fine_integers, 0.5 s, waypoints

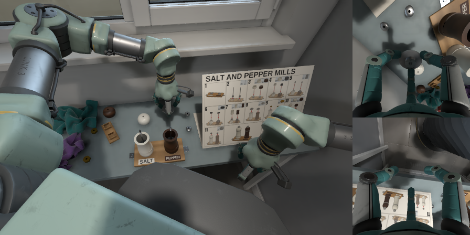R 365 -123 88, 0 0 -100, -15 99 0, 63, tips 0 -40 147, 34 20 147, -34 20 146. L 484 218 115, 0 0 -100, -88 -47 0, 45, tips 0 29 146, 28 -16 146, -27 -15 146. Base. Head 21 52. Camera 96 28 610, 57 22 -79, 37 -93 0
36498,-12259,8774,-2369,31303,-10,6318,0,-3955,14681,3429,2004,14692,-3421,1974,14647,48419,21751,11541,-26896,16220,-57,4537,0,2934,14644,2766,-1628,14631,-2651,-1533,14638,0,0,0,3751,9097

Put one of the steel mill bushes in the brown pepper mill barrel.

36504,-12264,8770,-2368,31305,-22,6316,0,-4018,14681,3425,1989,14699,-3431,1993,14644,38915,17845,20764,-26935,16192,14,3069,0,2016,14365,1675,-998,14260,-1454,-836,14196,1,-5,1,3746,9097
